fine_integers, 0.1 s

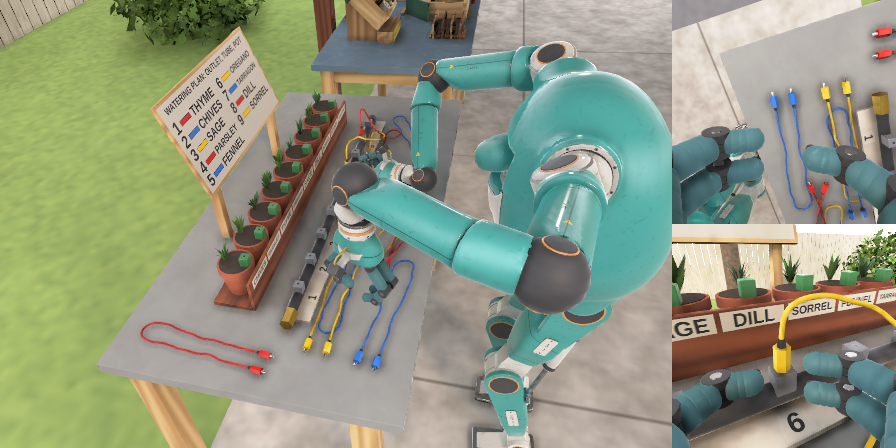R 532 -202 68, 90 -41 -17, -41 -91 3, 27, tips 0 -23 129, 12 21 131, -12 21 131. L 369 418 231, 2 1 -100, 94 -34 2, 26, tips 0 22 129, 12 -21 130, -12 -21 130. Base. Camera 190 1028 933, 25 -72 -65, -96 -25 -8
53227,-20234,6841,21561,-4269,18082,2688,0,-2269,12918,1151,2118,13091,-1152,2140,13069,36865,41837,23148,25650,18020,402,2622,0,2183,12906,1152,-2150,13031,-1151,-2150,13030,0,0,0

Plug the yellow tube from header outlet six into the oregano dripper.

50622,-19018,7096,23636,-5151,15299,2711,0,-2260,12920,1151,2128,13083,-1152,2184,13088,36873,41833,23134,25654,18024,400,2625,0,2149,12872,1152,-2169,13032,-1151,-2169,13032,2,1,0
